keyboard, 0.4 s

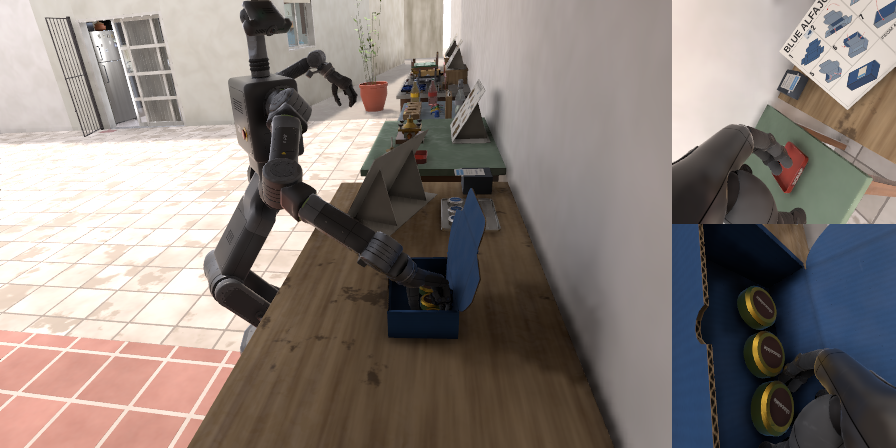R 175 636 828, 21 94 -27, 80 0 60, 65, tips 15 8 124, 24 89 125, 6 87 125, -10 40 63, -22 40 56. L 15 322 1949, 14 96 22, -85 1 53, 44, tips 15 -17 124, 23 -76 125, 6 -76 125, -10 -40 67, -21 -39 59. Base. Camera 664, -3 42 91, 100 8 0

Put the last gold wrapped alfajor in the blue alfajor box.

R> a2 r61 w9 z3 thumb 0 -2 0 index 0 -1 0 middle 0 1 0 ring 0 0 1 little 0 0 2
